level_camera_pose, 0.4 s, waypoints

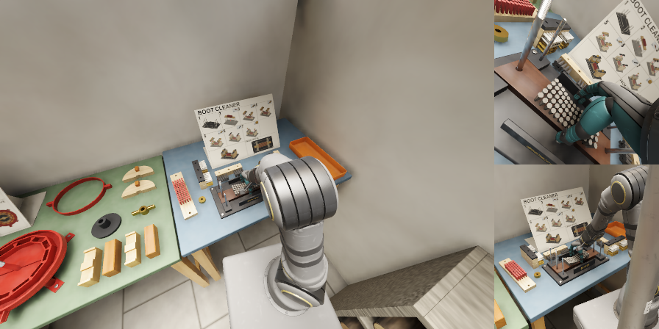R -1 613 435, 0 100 -1, -42 1 91, 66, tips 12 0 105, 20 79 106, 6 78 105. Base. Camera 658, 0 74 68, 100 0 0
R500653359500600499458501591066t500500500i500500500m500500500 B500500500

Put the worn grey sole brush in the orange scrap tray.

R500658359500600499458500591055t500506500i500495500m499493500
